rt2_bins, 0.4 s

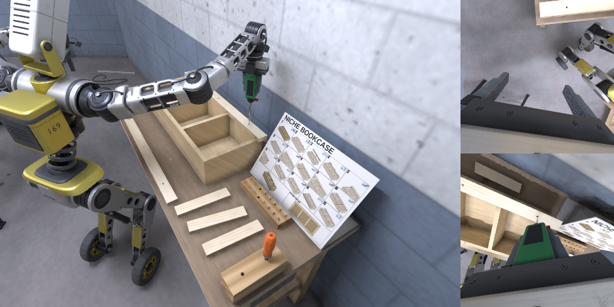R 414 -594 332, 0 0 -100, 0 -100 0, 42. L 329 300 272, 0 0 -100, -82 -57 0, 110. Base. Camera -479 -859 810, 70 28 -66, 37 -93 1

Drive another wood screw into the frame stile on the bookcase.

0 127 128 129 128 128 128 181 128 128 128 128 128 128 0 128 128 128
